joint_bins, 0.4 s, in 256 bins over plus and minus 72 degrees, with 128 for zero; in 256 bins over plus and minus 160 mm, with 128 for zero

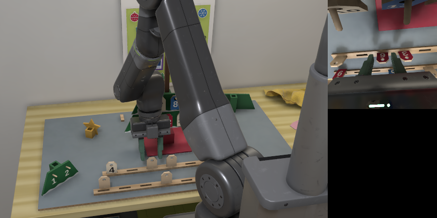R joints -23 44 102 5 42 19, 434 107 55, -16 0 -99, 0 -100 0, 42. Torso joints 504. Base. Camera -545 274 838, 83 -17 -53, -19 -98 1

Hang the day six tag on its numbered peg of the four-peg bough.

128 131 129 128 125 128 96 128 128 128 128
